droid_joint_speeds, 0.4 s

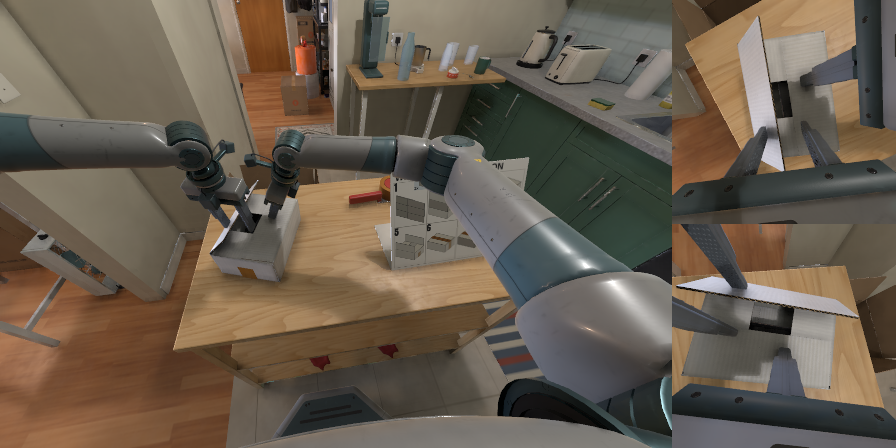R joints 82 11 -89 85 77 -66 1, 664 112 120, 17 34 -92, 95 -29 7, 0. L joints 105 40 -114 112 89 -68 -126, 597 195 160, 14 -3 -99, -29 -96 -1, 62. Torso joints 740. Base. Head -8 48. Camera 132 -10 643, 66 -9 -75, -14 -99 0

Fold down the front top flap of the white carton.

[0.00, 0.00, 0.00, 0.00, 0.00, 0.00, 0.00, 1.00, -0.13, -0.05, -0.03, -0.01, -0.15, 0.07, 0.09, 0.52, 0.000, 0.000, 0.000, 0.000, 0.00, 0.00]
